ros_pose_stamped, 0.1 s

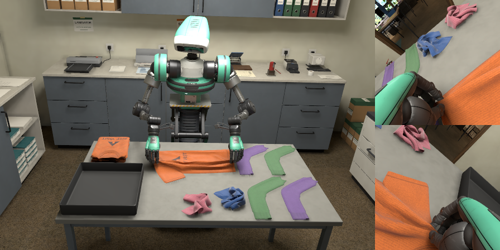R 558 -207 51, 0 0 -100, 100 0 0, 0, tips 18 42 122, 23 59 126, 3 56 126, -13 50 122, -27 51 110. L 548 219 52, 0 0 -100, -100 -1 0, 0, tips 18 -46 121, 23 -59 126, 4 -53 124, -12 -51 122, -27 -53 109. Base. Camera 2074 -109 1012, -90 4 -44, 3 100 3
right_pose: {position: {x: 0.5578, y: -0.2072, z: 0.0505}, orientation: {x: 0.708, y: 0.706, z: 0.002, w: 0.000}}
right_gripper: {position: 0.0002}
right_thumb: {thumb_x: 0.0182, thumb_y: 0.0423, thumb_z: 0.1218}
right_index: {index_x: 0.0231, index_y: 0.0587, index_z: 0.1263}
right_middle: {middle_x: 0.0028, middle_y: 0.0563, middle_z: 0.1258}
right_ring: {ring_x: -0.0125, ring_y: 0.0499, ring_z: 0.1220}
right_little: {little_x: -0.0272, little_y: 0.0513, little_z: 0.1096}
left_pose: {position: {x: 0.5477, y: 0.2190, z: 0.0523}, orientation: {x: 0.709, y: -0.705, z: 0.003, w: 0.000}}
left_gripper: {position: 0.0000}
left_thumb: {thumb_x: 0.0178, thumb_y: -0.0464, thumb_z: 0.1214}
left_index: {index_x: 0.0228, index_y: -0.0588, index_z: 0.1260}
left_middle: {middle_x: 0.0038, middle_y: -0.0529, middle_z: 0.1238}
left_ring: {ring_x: -0.0124, ring_y: -0.0511, ring_z: 0.1220}
left_little: {little_x: -0.0274, little_y: -0.0531, little_z: 0.1095}
base: {forward: 0.0000, left: 0.0000, turn_left: 0.000}

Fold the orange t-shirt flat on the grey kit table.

right_pose: {position: {x: 0.5457, y: -0.2076, z: 0.0752}, orientation: {x: 0.708, y: 0.706, z: 0.001, w: 0.000}}
right_gripper: {position: 0.0000}
right_thumb: {thumb_x: 0.0185, thumb_y: 0.0647, thumb_z: 0.1106}
right_index: {index_x: 0.0201, index_y: 0.0386, index_z: 0.1183}
right_middle: {middle_x: 0.0041, middle_y: 0.0460, middle_z: 0.1208}
right_ring: {ring_x: -0.0125, ring_y: 0.0493, ring_z: 0.1218}
right_little: {little_x: -0.0271, little_y: 0.0511, little_z: 0.1096}
left_pose: {position: {x: 0.5357, y: 0.2186, z: 0.0769}, orientation: {x: 0.709, y: -0.706, z: 0.002, w: 0.001}}
left_thumb: {thumb_x: 0.0184, thumb_y: -0.0666, thumb_z: 0.1111}
left_index: {index_x: 0.0198, index_y: -0.0388, index_z: 0.1180}
left_middle: {middle_x: 0.0046, middle_y: -0.0473, middle_z: 0.1208}
left_ring: {ring_x: -0.0123, ring_y: -0.0499, ring_z: 0.1220}
left_little: {little_x: -0.0274, little_y: -0.0518, little_z: 0.1095}
base: {forward: -0.0001, left: 0.0001, turn_left: 0.000}
